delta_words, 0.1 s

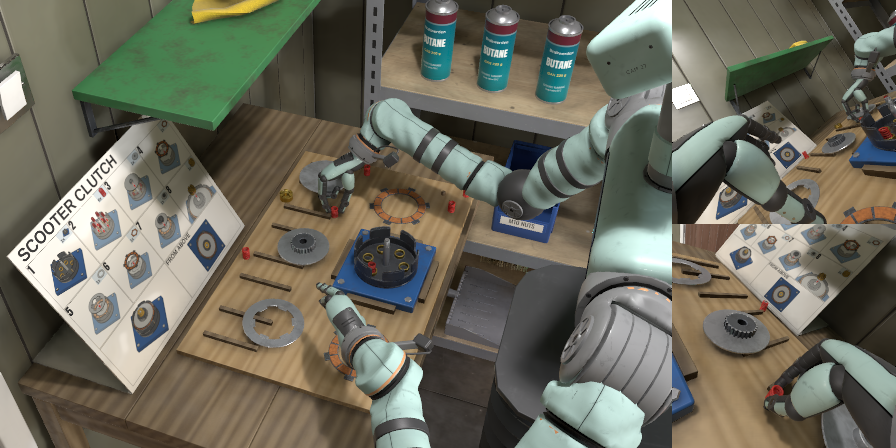R -5 1007 1131, -3 95 -31, -100 -5 -5, 4, tips 13 28 105, 13 52 106, 5 36 63. L 0 928 794, -15 76 63, 55 60 -59, 61, tips 13 11 103, 13 -89 104, 5 -37 62. Base. Camera 1043, 0 68 73, 100 0 0

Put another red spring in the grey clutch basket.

R right 1 up 5 near 2 close 4t501508497i501493497m500500497 L right 0 close 10t500490499i500506501m500500500 B500500500
